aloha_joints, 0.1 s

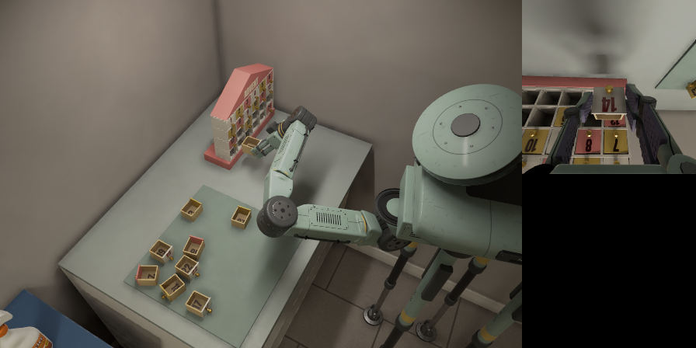R joints -27 107 76 119 -74 -89 -82, 698 -266 129, 60 -12 -79, 20 98 1, 49. Torso joints 556. Base. Camera 406 774 1255, 18 -62 -76, -97 -26 -1
[-0.466, 1.863, 1.323, 2.069, -1.292, -1.555, -1.429, 0.41, 0.556, 0.000, 0.000, 0.000]

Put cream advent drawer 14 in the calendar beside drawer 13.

[-0.368, 1.857, 1.351, 1.965, -1.271, -1.541, -1.384, 0.33, 0.556, 0.000, 0.000, 0.000]
